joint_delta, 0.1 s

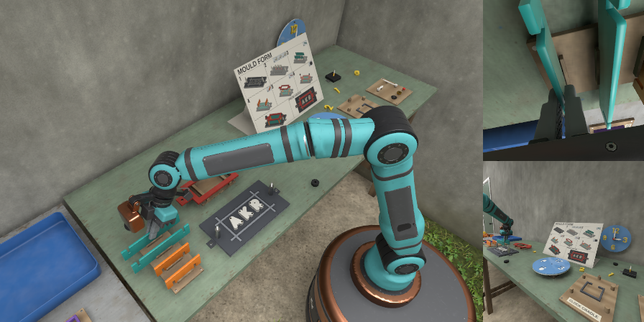R joints -48 18 89 21 56 -53, 576 661 48, -1 42 -91, -100 -2 0, 5. Camera 16 838 910, 50 -48 -72, -68 -73 1

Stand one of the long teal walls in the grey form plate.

R501479498479515513495
